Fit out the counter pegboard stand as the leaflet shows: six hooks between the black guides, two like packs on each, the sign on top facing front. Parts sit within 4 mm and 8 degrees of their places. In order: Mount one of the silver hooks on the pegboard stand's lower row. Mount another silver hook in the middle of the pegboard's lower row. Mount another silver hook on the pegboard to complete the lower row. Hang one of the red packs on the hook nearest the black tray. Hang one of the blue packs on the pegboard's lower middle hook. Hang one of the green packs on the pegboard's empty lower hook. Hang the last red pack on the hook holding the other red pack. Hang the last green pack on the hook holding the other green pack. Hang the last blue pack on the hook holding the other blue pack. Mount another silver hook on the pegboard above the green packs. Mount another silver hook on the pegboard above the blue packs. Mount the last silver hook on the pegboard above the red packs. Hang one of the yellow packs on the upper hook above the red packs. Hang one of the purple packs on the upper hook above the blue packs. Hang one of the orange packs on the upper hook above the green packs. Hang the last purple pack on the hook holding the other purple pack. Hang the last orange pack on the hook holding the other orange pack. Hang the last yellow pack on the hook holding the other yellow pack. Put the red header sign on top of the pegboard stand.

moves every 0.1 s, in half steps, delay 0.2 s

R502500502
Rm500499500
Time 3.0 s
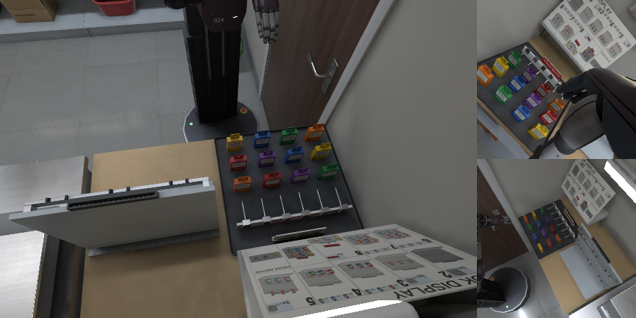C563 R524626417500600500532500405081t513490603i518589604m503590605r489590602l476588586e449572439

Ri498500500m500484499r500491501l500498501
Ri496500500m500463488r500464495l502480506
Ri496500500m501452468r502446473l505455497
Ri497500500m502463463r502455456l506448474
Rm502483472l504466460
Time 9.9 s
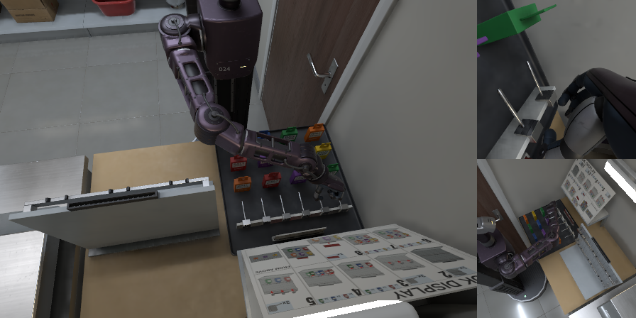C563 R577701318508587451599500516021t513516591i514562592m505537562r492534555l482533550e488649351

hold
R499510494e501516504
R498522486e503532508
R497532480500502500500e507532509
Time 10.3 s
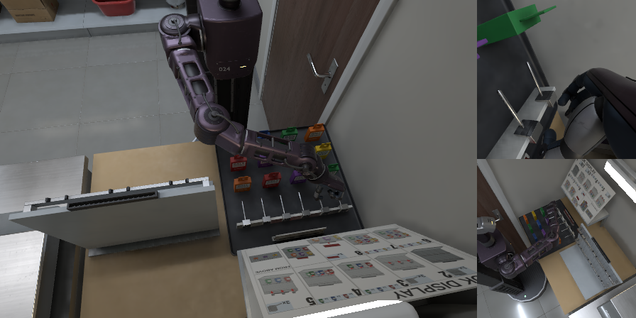C563 R577702318508587451599500516021t513516591i514562592m505537562r492534555l482533550e488650351

R499532480e512528510
R502526484
R503520490
R501516492
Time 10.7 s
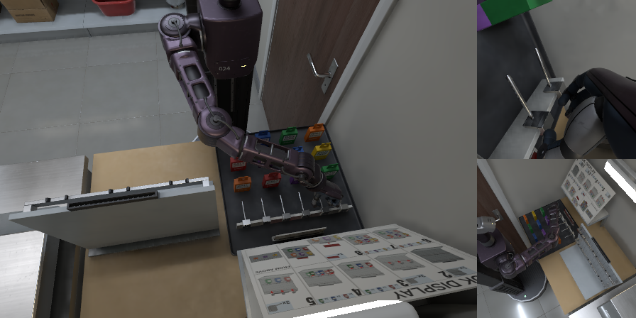C563 R576708314508587451599500515021t513516591i514562592m505537562r492534555l482533550e489655353

R501514492
R501510496
hold
hold
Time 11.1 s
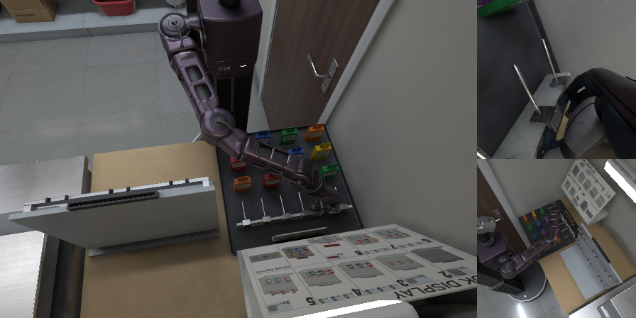C563 R576711312508587451599500515021t513516591i514562592m505537562r492534555l482533550e491658355

Rt501505500i501495500
hold
hold
Rt500503500i500495500
Rt500502500i500495501
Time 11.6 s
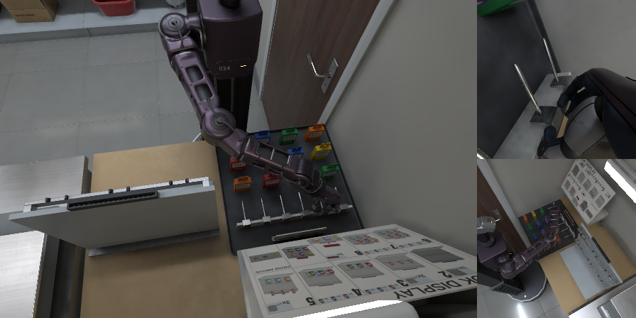C563 R576711312508587451599500515015t514520591i514558591m505537562r492534555l482533550e492658355

hold
Rt500500499i500498499
Rt500505498i501495497m500500498r500500498l500500498
Rt501511495i502490494m500500497
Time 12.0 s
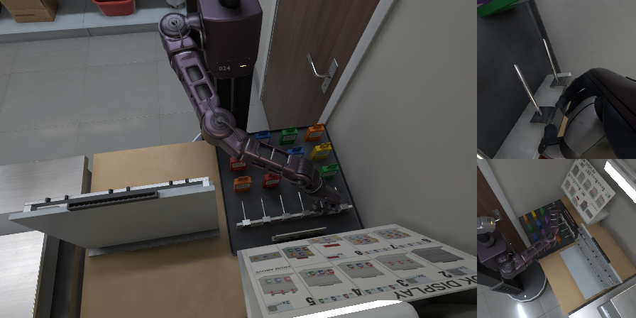C563 R577711312508587451599500516012t514521591i514555592m505537562r492534555l482533550e492658355

Rt501512496i502490495r500500497l501500498
Rt501513495i502488495m500500497l501500498
R500498502m500500497r500500498
Rr500500498l500500498
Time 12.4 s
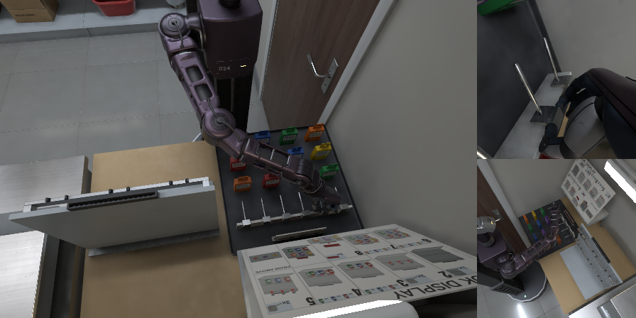C563 R576711312508587451599500515011t514522590i515554591m505537559r492534553l483533548e491658355

Rm500500497r500500498l500500498
hold
Rm500500498r500500498l500501498
R500492502m500500498r500500498
R500480502
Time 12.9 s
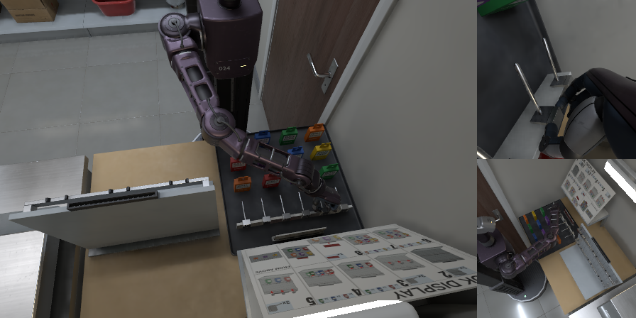C563 R576711312508587451599500515011t514522591i515555592m505537555r492533550l482533545e491658355

R500464502
R500448502m500501499r500501499l500501499
R497430507
R486418516
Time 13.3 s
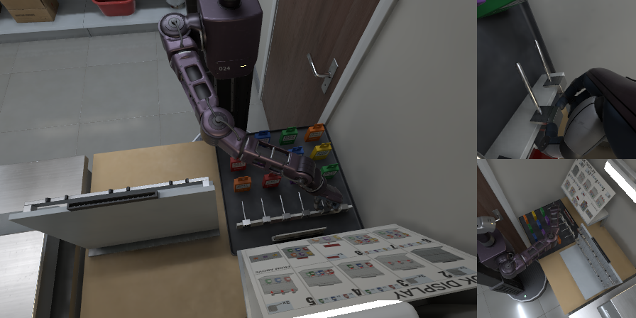C563 R576705312508587451599500516011t514523591i514555592m505537554r492534549l482534544e490655353

R469410525e448442473
R448408532502500502500i502487493r499501499l500500499e429438472
R423422529
R400442523
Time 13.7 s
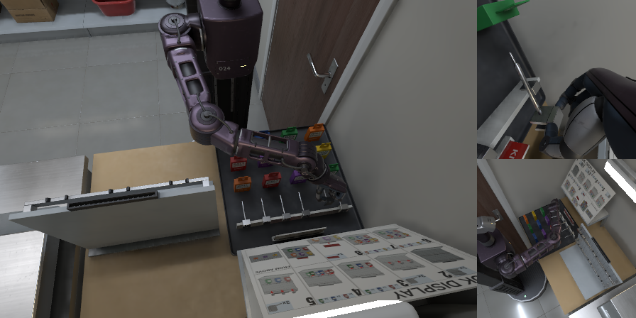C563 R571688315508587450599500515011t514523591i514555592m505538553r492535548l482535543e481644348

R385462513
R380474507
R378478508502500502500
R380480507
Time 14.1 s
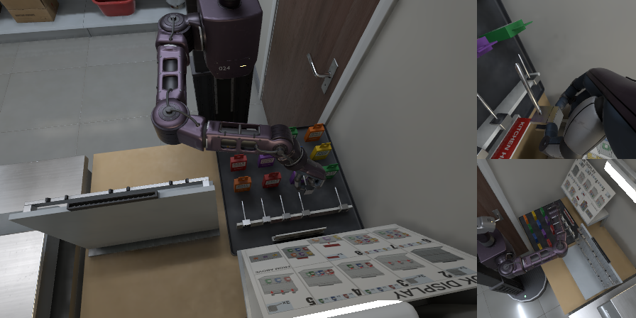C563 R550679318508587451599500515011t514523591i514555592m505538553r491535547l482535543e458639345

R378480508504500501500e382478523
R378480508e385480531
R378480506e385482541
R379482503
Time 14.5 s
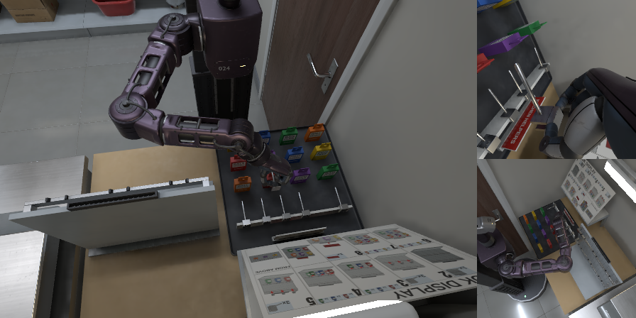C563 R526675320508587452599500515011t514523591i514555592m505538553r491535547l482535543e435636349

R378486498
R378488492502500502500
R377492488
R378496483
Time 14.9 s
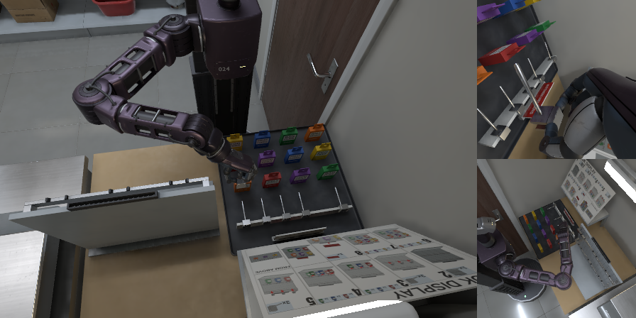C563 R502672319508587452599500515011t514523591i514555592m505538553r491535547l482535543e415636360

R380500481502500502500
R380500479e442506561
R380500479502500500500e452500558
R381500477502500500500
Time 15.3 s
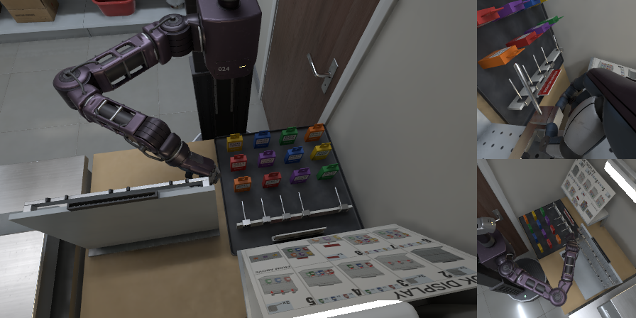C563 R480671316507588453599500516011t514523591i514555592m505538553r491535547l482535543e404637369

R381500477
R382500479502500502500
R380500479
R380500479
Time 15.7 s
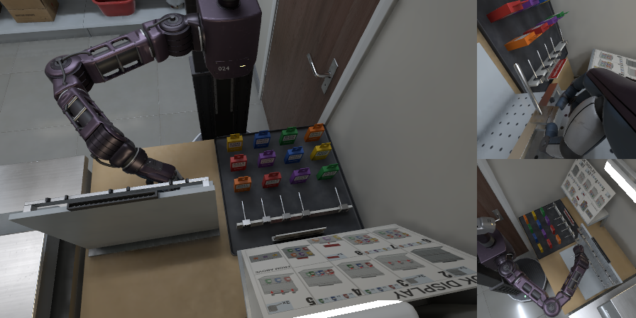C563 R453672311508588454599499516011t514523591i514555592m505538553r491535547l482535543e394638381

R379498477
R381500477502500502500
R388502470
R399506456
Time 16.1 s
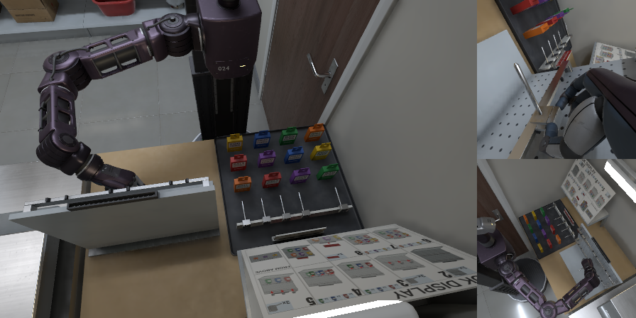C563 R429672307508589455599499516011t514523591i514555592m505538553r491535547l482535543e392639384

R422510449
R453512452
R475506465
Re521462477
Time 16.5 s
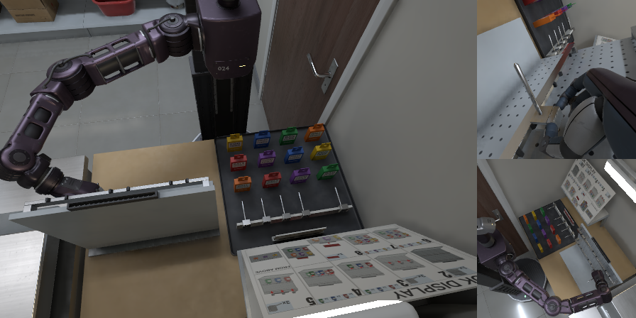C563 R412674298509589456599498517011t514523591i514555592m505538553r491535547l482535543e399638375

R498496498
hold
hold
hold
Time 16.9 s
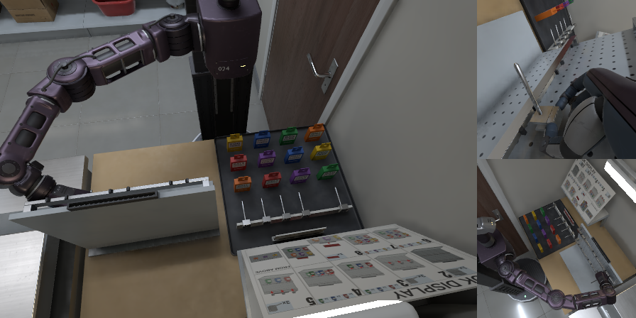C563 R411674296508589455599499516011t514523591i514555592m505538553r491535547l482535543e401634372

hold
R504498501
R507498503
hold
hold
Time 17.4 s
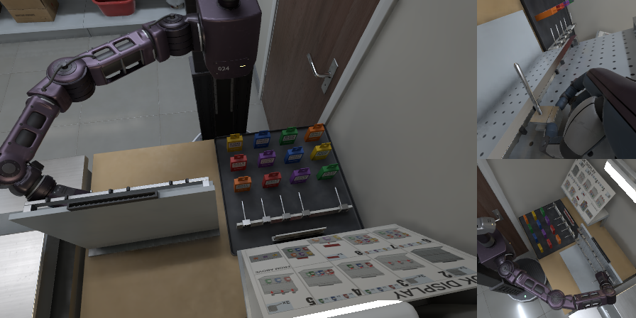C563 R411674296508589455599500516011t514523591i514555592m505538553r491535547l482535543e401634372

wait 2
R500502502498500500500
R499504504496500499500
R499508504494500499500
R499510504
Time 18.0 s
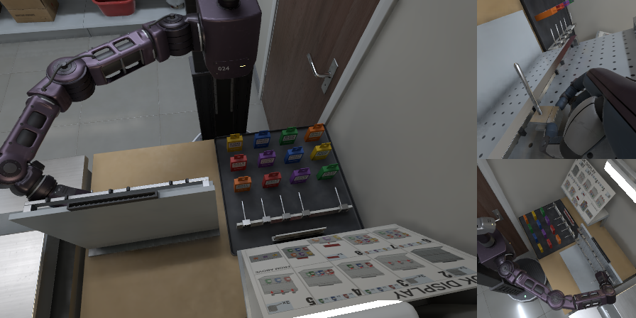C563 R411674296508589455599500516011t514523591i514555592m505538553r491535547l482535543e400634373

R501510504498498500500
R501510504
R502512502
R502512502
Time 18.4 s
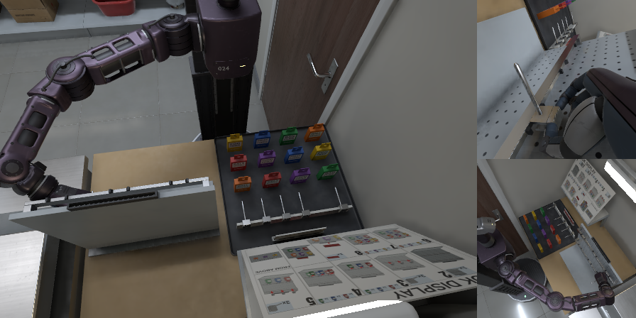C563 R410676296508588453599500517011t514523591i514555592m505538553r491535547l482535543e400635374

R502510502
R503510504
R503510504t501512495i503486492r500501500
R503510504
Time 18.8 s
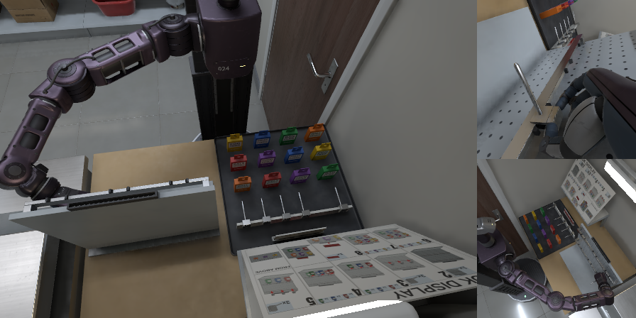C563 R410679296508588453599500517011t514523591i514555592m505538553r491535547l482535543e400636374

hold
hold
hold
hold
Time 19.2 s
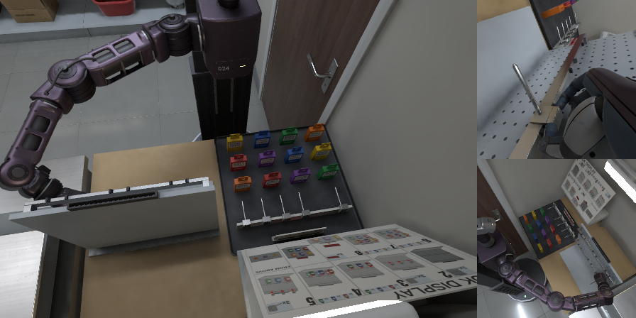C563 R410681296508588453599500517011t514522591i515554592m505538553r491536547l482535543e400637374

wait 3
R500498502t501508497i502491495
R500496502t500502499i500498499
Rt500498500i500501500
Rt499496500i499504500
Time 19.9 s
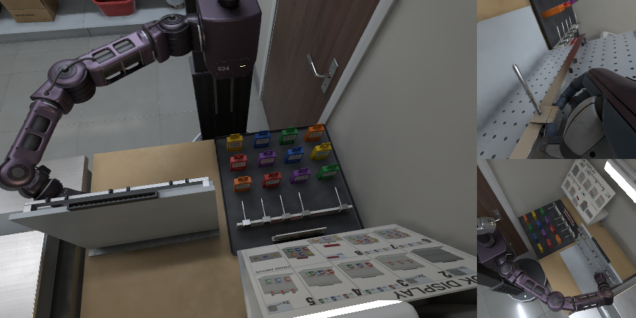C563 R410681296508588453599500517011t514522591i515555592m505538553r491536547l482535543e400637374

R503498504t499494501i499506500m500500501r500500501l500500501
Rt499495500i499506500m500499504l500499503
Rt500498500i499503500m500500505r500498505l501498503
Rm500500505r500499503l501499504
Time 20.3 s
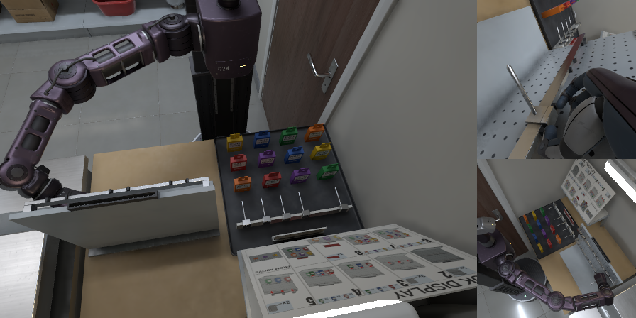C563 R410680296508588453599500517018t513518591i514559592m505538554r491536548l481535543e400637374

Rm500500505r500497504
Rm500499504r500498503l500500502
Rm500499503r500499503
Rt500501500l500500501
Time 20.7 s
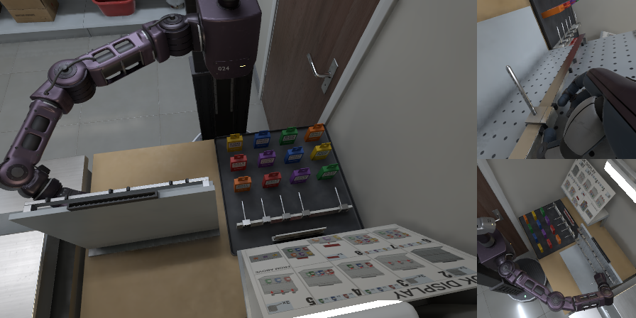C563 R410680296508588453599500517020t514517591i514561592m505537560r491533552l482533547e400637374

Rl500500501
Rt500499500i500501500r500501501l500500501
R501486510l500500501
R499470520
R497458537i500501500r500500501l501500501
R496454553
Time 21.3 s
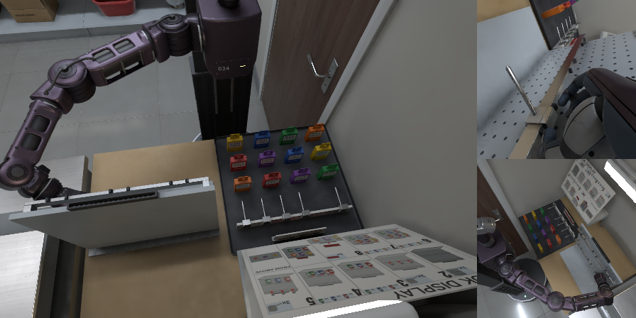C563 R410679297508588453599500517020t513516591i514562592m505536562r491534555l482533549e398636376

R515462559
R542474554
R576488539500500498500
R601496528
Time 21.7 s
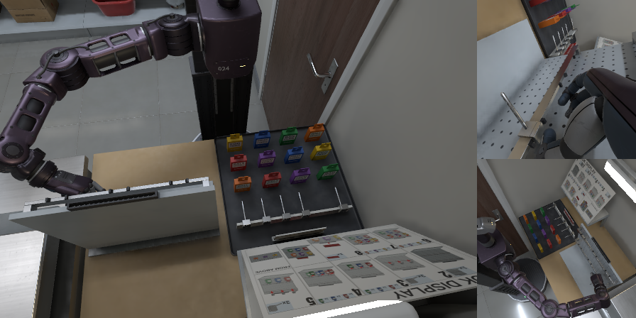C563 R411671306508588452599500517021t513516591i514563592m505536562r492534556l482533550e391635387

R615500524
R619500523500500500500
R619500523e507490491
R620500521e511484480
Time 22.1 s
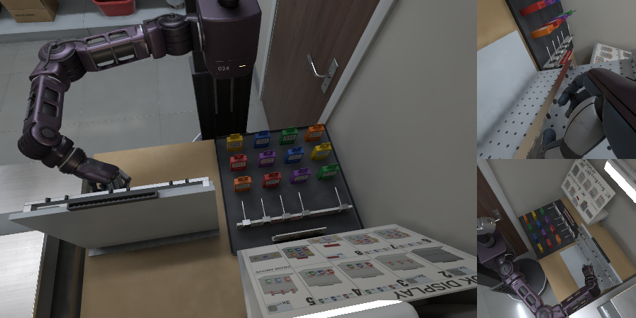C563 R430670312508587452599500516021t513516591i514563592m505536562r492534556l482533550e390636390

R620498521
R618500521
R619498523
R619500523
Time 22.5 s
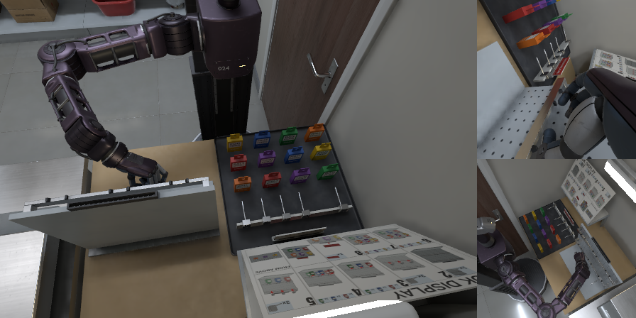C563 R453670316508587452599500516021t513516591i514563592m505536562r492534556l482533550e393633385

R619500523e537474450
R619500523498500498500e548470444
R619498523e558466441
R619500523
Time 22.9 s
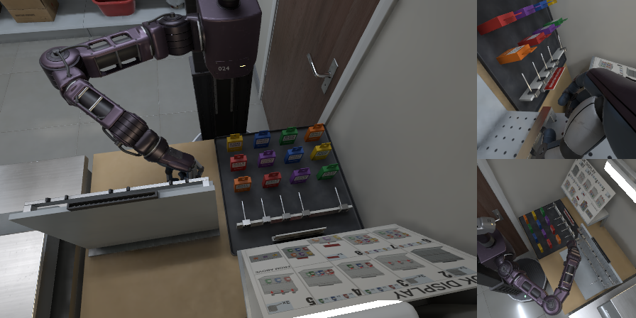C563 R476671320508587452599500516021t513516591i514563592m505536562r492534556l482533550e400628374

R618500521
R618502519
R617504513
R618508507e599482447
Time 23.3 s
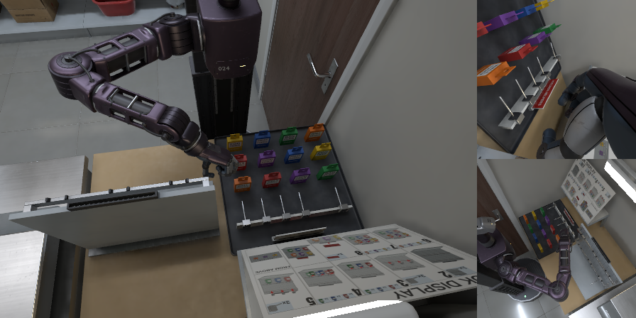C563 R497671323508587451599500516021t513516591i514563592m505536562r492534556l482533550e411623365

R619514499e606492450
R618518493e609498458
R616518489
R614520489
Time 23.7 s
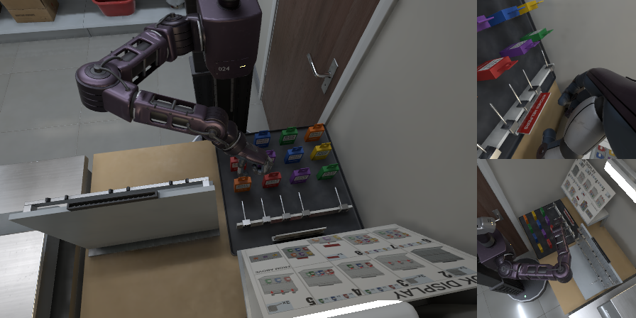C563 R523673324508587452599500516021t513516591i514563592m505536562r492534556l482533550e436620351

R616520489
R615524487
R603540483
R580564480496500501500e585544498
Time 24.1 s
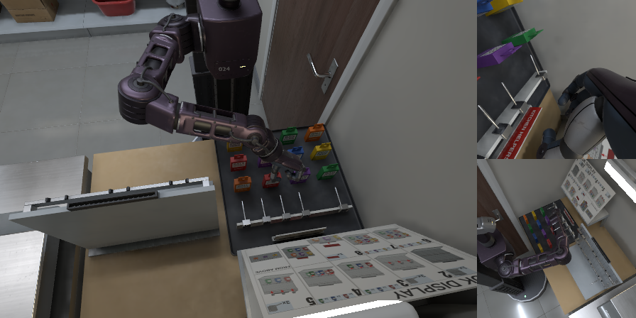C563 R546677322508587452599500516021t514516591i514563592m505536562r492534556l482533550e459624347

R551586476e564558499
R523596474e536566499
R505586477e518560499
R500562484e512540500
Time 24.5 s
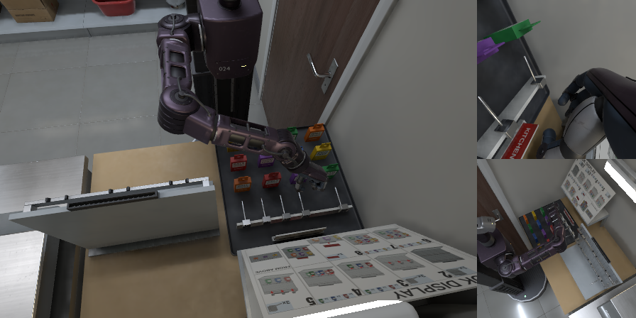C563 R560688318508587451599500516021t514516591i514563592m505536562r492534556l482533550e471631347

R499536492
hold
R500504500
R500500500
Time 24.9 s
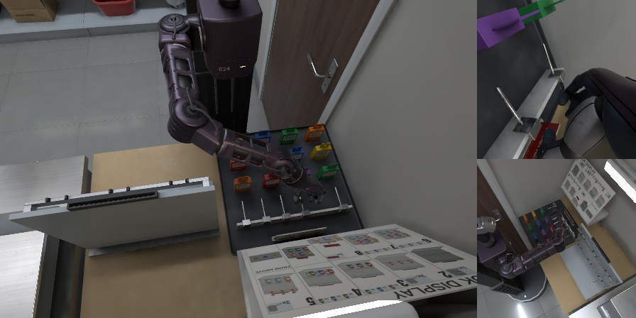C563 R560702315508587451599500516021t514516591i514563592m505536562r492534556l482533550e474640347

hold
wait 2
R498498502
hold
hold
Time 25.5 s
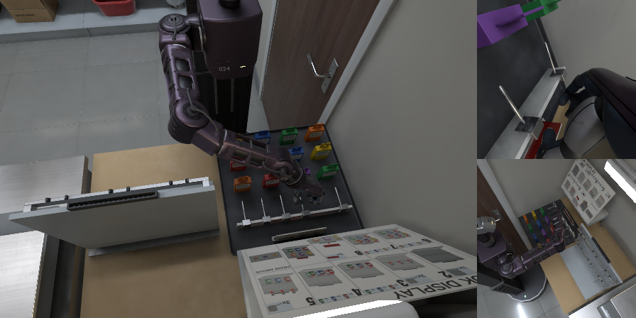C563 R560702315508587451599500516021t514516591i514563592m505536562r492534556l482533550e474640347

hold
R503516492
R503532481500502498500
R503538477
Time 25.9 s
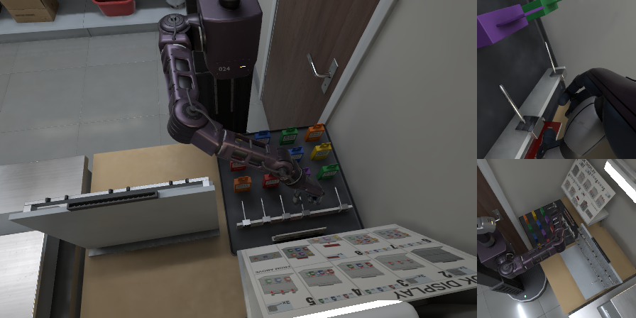C563 R560702314508587451599500516021t514516591i514563592m505536562r492534556l482533550e474641347

R503534481
R504528485
R503522490
R501512496
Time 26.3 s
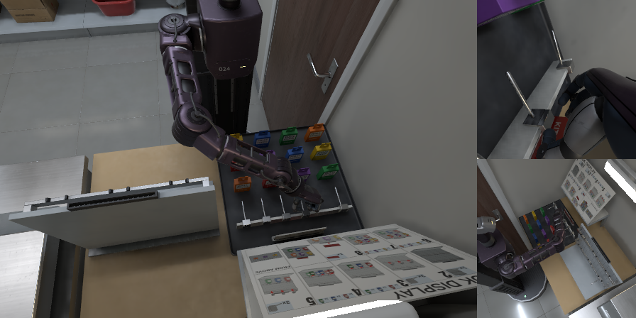C563 R561709310508587451599499515021t514516591i514563592m505536562r492534556l482533550e477646347

R502504500
hold
Rt501505500i501495500
hold
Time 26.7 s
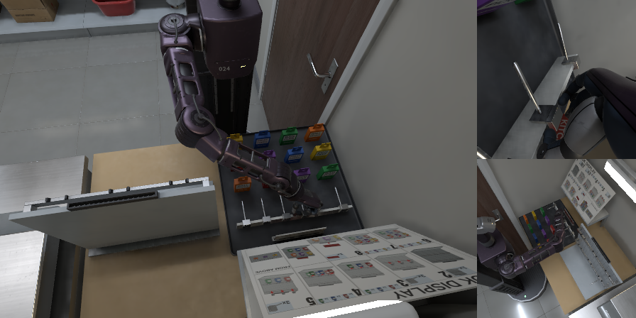C563 R561711309508587451599499515021t513516591i514563592m505536562r492534556l482533550e477648348

hold
Ri500495500
Ri500495500
Rt500502500i500495500
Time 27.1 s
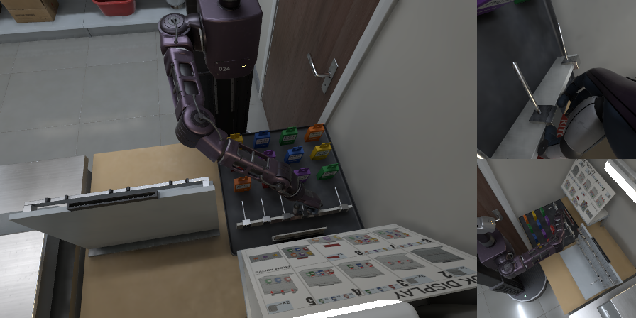C563 R561711309508587451599499515015t514520591i514559591m505536562r492534556l482533550e477648348

Ri500499500
Rt501503499i501496499r500500499
Rt501508497i501492496m500500498r500500497l500500498
Rt501511495i502488494m500500497
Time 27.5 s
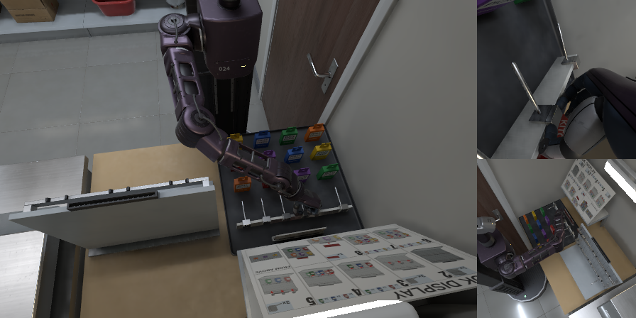C563 R561711309508587451599499515012t514521591i514555592m505536562r492534556l482533550e477648348

hold
Rt501512495i502487494m500500497r500500498l501500498
Rm500500497r500500498
Rr500500498l501500498
R500502502m500500497r500500498l500500498
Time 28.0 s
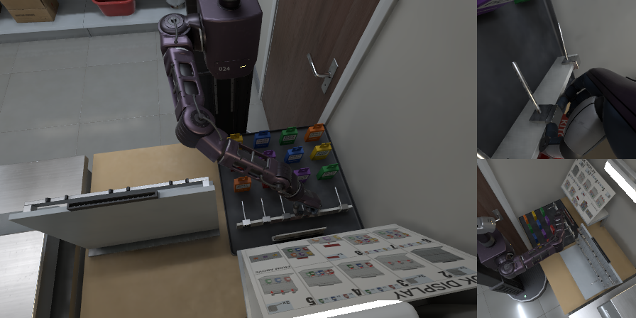C563 R561711309508587451599499515011t514523590i514555591m505536557r492533552l483533547e477648348

hold
R500496502m500500498r500500498l500500498
R500484502
R500466502t501510496i502488495m500501498r500501498l500501498
R500450502t501506498i502492497
R497436507t500505498i501493497e489452494
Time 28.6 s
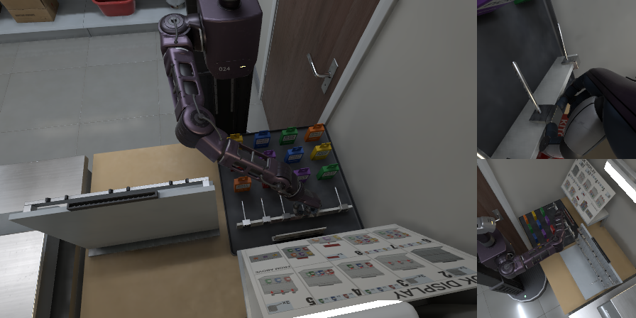C563 R561709309508587451599499515011t514523590i514555591m505536554r492533549l482533544e477646347

R492424511r500501499l500501499
R477416522
R460410532502500502500t500506497i501492496
R438416533i501493497r500501499
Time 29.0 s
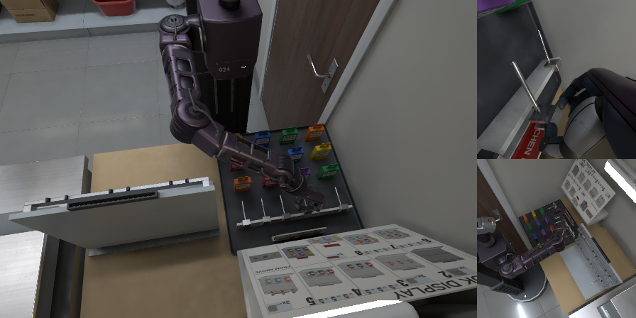C563 R560696310508586450599499515011t514522591i514555592m505537553r492534548l482535543e472636346

R415432529t500507497i501492496
R400452523t501508497i502490496e396458507
R391466518502500500500t500509496i502489495r499501500e389466514
R387472514t501511495i503488494
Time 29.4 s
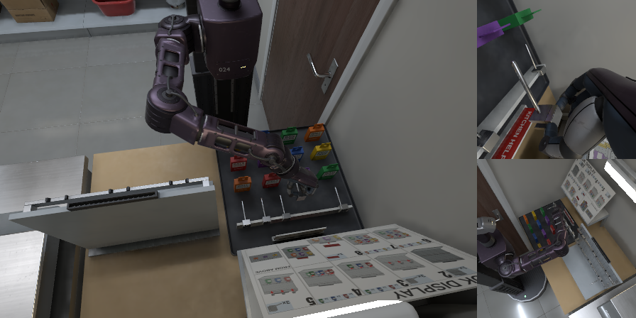C563 R546682315508587451599500515011t514522591i514555592m505537553r492535547l482535542e455625347

R387476514504500501500t501512495i503487493
R385476513i502487493
R385478513
R384480507
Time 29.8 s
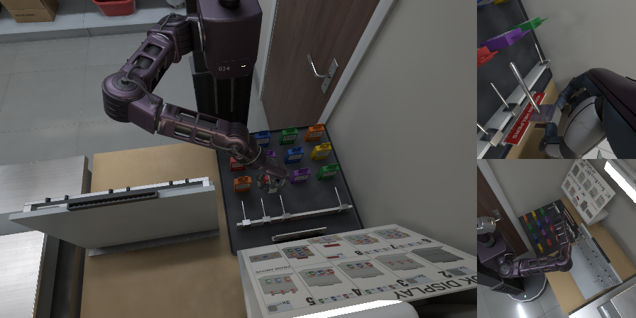C563 R524676318508587452599499515011t514523591i517554592m505537553r491536547l482535542e433622352

R385484501502500502500e401508555
R386490494e413516555
R387494488e421522556
R384498483502498502500e427530557
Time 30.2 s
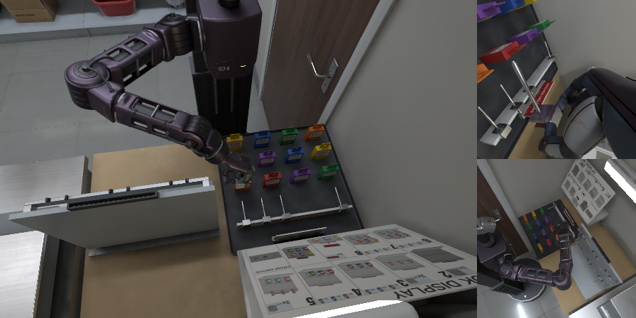C563 R501672319508588452599499515011t515522591i515554592m505537553r491536547l482535542e414623362

R384500479e439530553
R386502478502500502500
R386502478
R388500478
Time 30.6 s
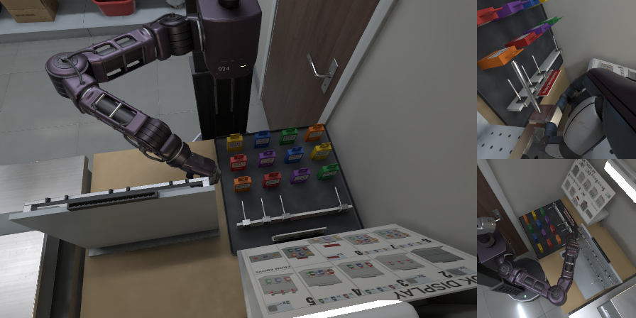C563 R478672315508588453599499516011t515522591i515554592m505537553r491536547l482535542e401629373

R388500478
R392502469502500502500
R407506455
R428508450e510496486
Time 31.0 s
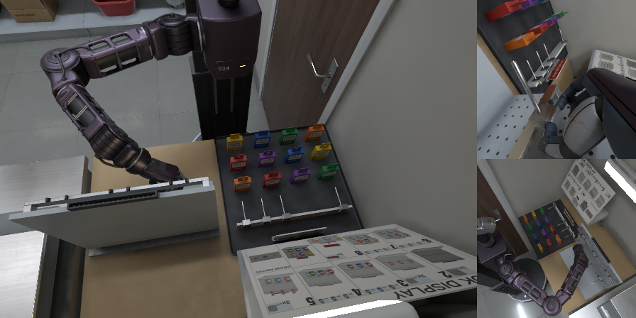C563 R458672311508588454599499516011t515522591i515554592m505537553r491536547l482535542e395633380

R455510454e515498478
R477506469e512500484
R492504487e507500491
Rt499508496i502490495
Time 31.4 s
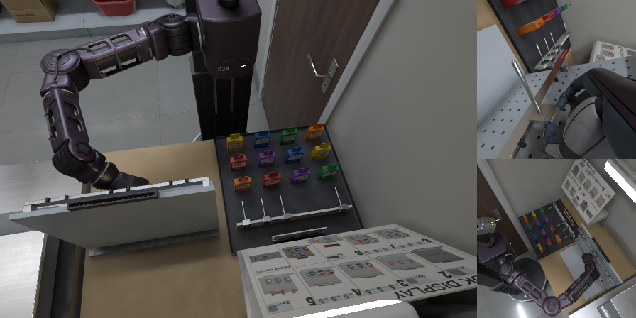C563 R443673303508589455599499516011t515522591i515554592m505537553r491536547l482535542e396633379

Rt499505497i501494497
hold
Rt499505498i501493497
hold
